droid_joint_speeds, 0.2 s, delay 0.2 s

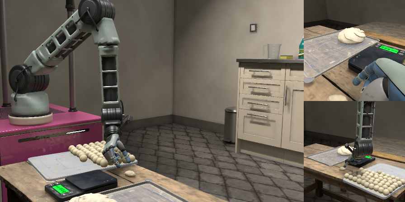R joints -22 49 1 129 -124 50 -130, 821 40 546, 59 21 -78, 33 -95 0, 31, tips 13 9 105, 12 69 105, 5 37 63, -8 34 55, -18 32 50. Camera 1737 -629 921, -74 65 -13, 66 75 1

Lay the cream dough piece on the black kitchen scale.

[0.03, 0.12, 0.03, -0.13, 0.00, 0.01, -0.03, 0.62, 0.000, 0.000, 0.000, 0.000, 0.000, 0.000, 0.000, 0.000, 0.000, 0.000, 0.000, 0.000, 0.000, 0.000, 0.000]
